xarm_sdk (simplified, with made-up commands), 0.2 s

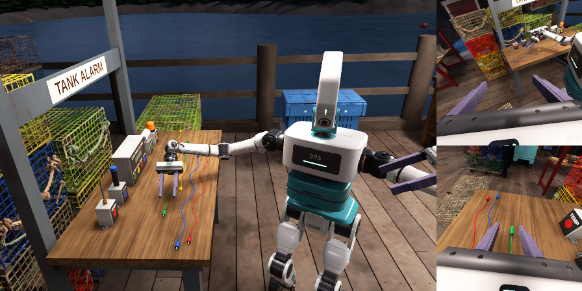R 473 -578 82, 69 45 -58, 54 -84 -1, 54. L 409 294 420, 35 -81 -47, -93 -34 -10, 128. Base. Camera 1314 331 912, -73 -52 -43, -57 82 -4
right.set_servo_cartesian([473.3, -577.7, 82.3, -179.3, -54.9, 32.1])
right.set_gripper_position(361)
left.set_servo_cartesian([409.2, 294.1, 420.2, -168.3, -61.3, -80.2])
left.set_gripper_position(850)
base.move(0.0, 0.0, 0.0)

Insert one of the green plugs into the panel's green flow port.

right.set_servo_cartesian([490.4, -584.0, 59.4, -180.0, -54.5, 31.7])
left.set_servo_cartesian([409.2, 294.3, 420.2, -168.3, -61.3, -80.2])
base.move(-0.3, 0.0, 0.0)
